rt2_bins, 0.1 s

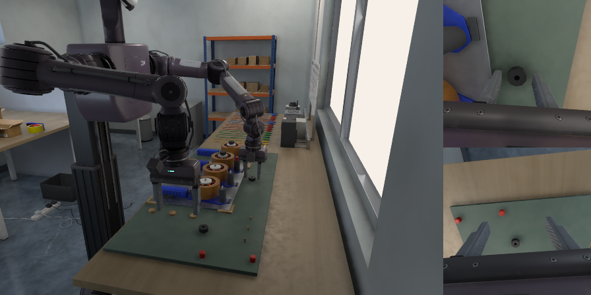R 441 -424 179, 0 0 -100, -100 0 0, 84. L 554 113 37, 0 0 -100, 99 -11 -1, 46. Base. Camera 698 -1017 551, -22 92 -32, 97 23 -1

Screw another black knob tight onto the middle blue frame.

0 128 128 128 128 128 128 59 128 128 126 128 128 128 148 128 128 128
